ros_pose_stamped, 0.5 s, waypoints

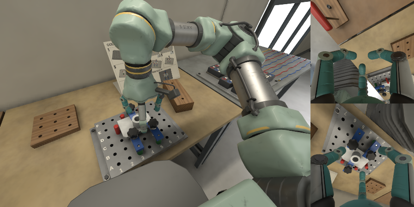R 360 -93 172, 0 -1 -100, -23 97 -1, 88, tips 0 -53 147, 45 26 147, -45 26 147. L 342 427 214, 0 0 -100, 98 19 0, 30, tips 0 23 133, 20 -12 132, -20 -12 132. Base. Head -22 43. Camera 102 -29 469, 68 -27 -68, -37 -93 0
right_pose: {position: {x: 0.3598, y: -0.0930, z: 0.1718}, orientation: {x: -0.118, y: 0.993, z: -0.003, w: 0.002}}
right_gripper: {position: 0.0879}
right_thumb: {thumb_x: 0.0000, thumb_y: -0.0525, thumb_z: 0.1469}
right_index: {index_x: 0.0449, index_y: 0.0256, index_z: 0.1466}
right_middle: {middle_x: -0.0446, middle_y: 0.0262, middle_z: 0.1466}
left_pose: {position: {x: 0.3416, y: 0.4268, z: 0.2139}, orientation: {x: 0.637, y: 0.771, z: 0.001, w: 0.001}}
left_gripper: {position: 0.0301}
left_thumb: {thumb_x: 0.0000, thumb_y: 0.0234, thumb_z: 0.1328}
left_index: {index_x: 0.0197, index_y: -0.0116, index_z: 0.1322}
left_middle: {middle_x: -0.0198, middle_y: -0.0116, middle_z: 0.1323}
base: {forward: 0.0000, left: 0.0000, turn_left: 0.000}
head: {pan: -0.382, tilt: 0.750}

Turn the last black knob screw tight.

right_pose: {position: {x: 0.3643, y: -0.1699, z: 0.2086}, orientation: {x: -0.118, y: 0.993, z: -0.004, w: 0.001}}
right_gripper: {position: 0.0900}
right_thumb: {thumb_x: 0.0000, thumb_y: -0.0525, thumb_z: 0.1468}
right_index: {index_x: 0.0455, index_y: 0.0260, index_z: 0.1465}
right_middle: {middle_x: -0.0454, middle_y: 0.0265, middle_z: 0.1464}
left_pose: {position: {x: 0.3417, y: 0.4264, z: 0.2140}, orientation: {x: 0.637, y: 0.771, z: 0.002, w: 0.001}}
left_gripper: {position: 0.0302}
left_thumb: {thumb_x: 0.0000, thumb_y: 0.0233, thumb_z: 0.1328}
left_index: {index_x: 0.0193, index_y: -0.0114, index_z: 0.1318}
left_middle: {middle_x: -0.0200, middle_y: -0.0118, middle_z: 0.1324}
head: {pan: -0.381, tilt: 0.750}
